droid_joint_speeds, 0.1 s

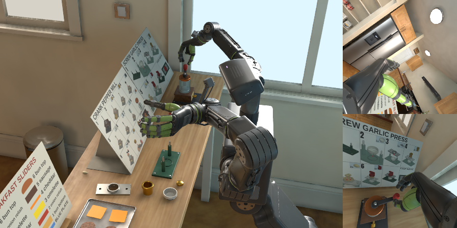R joints 106 97 -80 57 91 -75 -2, 329 -748 182, 15 21 -97, 82 -57 0, 30, tips 15 24 125, 24 70 126, 7 69 125, -10 40 66, -21 39 59. L joints 9 146 53 140 -109 109 16, 319 251 537, 98 12 17, 13 -99 -9, 96, tips 15 12 123, 21 -106 124, 4 -106 125, -13 -107 122, -28 -104 102. Torso joints 394. Base. Camera 79 1352 1291, 13 -82 -56, -99 -15 1

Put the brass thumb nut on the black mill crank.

[0.64, 0.45, -0.43, 1.35, -0.61, -0.07, 1.62, 0.68, 0.000, 0.000, 0.000, 0.000, 0.000, 0.000, 0.000, 0.000, 0.000, 0.000, 0.000, 0.000, 0.000, 0.000, 0.000, 0.00, 0.00, 0.00, 0.00, 0.00, 0.00, 0.00, 0.00, 0.000, 0.000, 0.000, 0.000, 0.000, 0.000, 0.000, 0.000, 0.000, 0.000, 0.000, 0.000, 0.000, 0.000, 0.000, 0.000, 0.000, 0.000, 0.00]
